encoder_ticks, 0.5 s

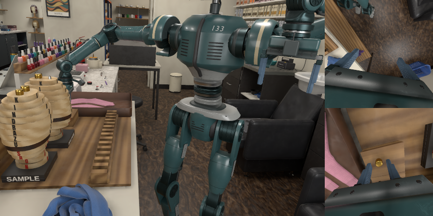R joints 47 91 -81 78 99 -57 34, 303 -623 892, 0 0 -100, 76 65 0, 41. L joints 10 114 8 130 -61 88 -141, 292 335 1191, 0 0 -100, 0 100 0, 110. Torso joints 495. Base. Camera 992 407 1324, -79 -51 -34, -56 82 6
2583,3080,1126,2938,3169,1400,2437,41,2159,3341,2138,3528,1358,3051,447,110,495,0,0,2048

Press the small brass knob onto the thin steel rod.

2570,3061,1117,2917,3175,1422,2431,41,2158,3341,2138,3528,1358,3051,447,110,495,0,0,2048
